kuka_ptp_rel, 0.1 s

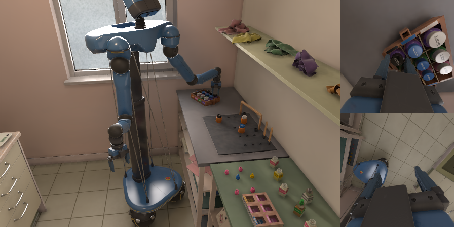R joints 45 1 116 0 -113 -45, 336 -470 992, 5 -5 -100, 0 -100 5, 94. L joints 85 32 63 0 -94 -141, 126 756 940, 0 1 -100, -83 -56 0, 42. Torso joints 800. Base. Camera 1309 -1026 1947, -61 61 -50, 71 70 -2

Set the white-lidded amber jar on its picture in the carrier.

L: PTP_REL {A1 -0.61, A2 -0.26, A3 2.03, A4 -0.02, A5 -2.21, A6 1.10}
L: GRIP(54.0)
